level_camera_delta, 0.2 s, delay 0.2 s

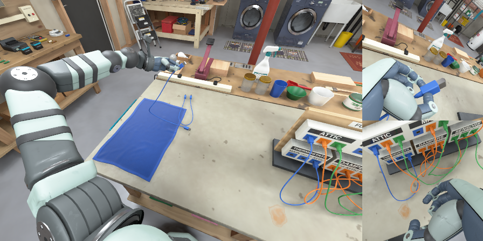R 503 331 84, -77 58 27, 64 72 28, 20, tips 14 17 90, 14 62 91, 5 37 63, -8 34 55. L -1 313 568, 92 24 -30, -21 -33 -92, 3, tips 15 -27 91, 15 -48 92, 5 -38 52, -9 -36 47. Base. Head 33 48. Camera 680, 0 74 67, 100 0 0

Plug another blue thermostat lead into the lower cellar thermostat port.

R500500500500500500501t500500500m500500500r500500500 L505406518478479481497t502483490i504516489m500500500r500500500 B500500500 E499500
